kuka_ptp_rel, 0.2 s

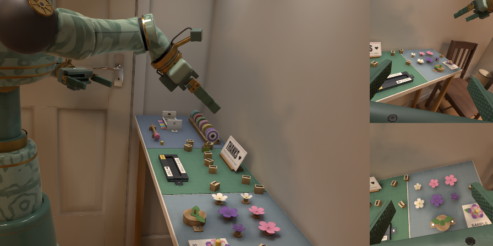R joints -23 49 -3 126 22 -71 -101, 374 -412 1131, 69 -26 -67, -35 -94 0, 110. L joints -16 22 -20 93 130 -53 87, 296 71 1059, 41 -91 -11, -91 -42 8, 110. Torso joints 613. Base. Camera -170 -1102 1353, 55 78 -31, 83 -55 9

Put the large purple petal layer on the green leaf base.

R: PTP_REL {A1 -0.06, A2 0.93, A3 -0.50, A4 0.10, A5 -0.28, A6 0.15, A7 1.16}
L: PTP_REL {A1 -0.11, A2 0.35, A3 -0.25, A4 0.31, A5 0.31, A6 0.36, A7 -0.37}
SET_torso({t1 -17.2})
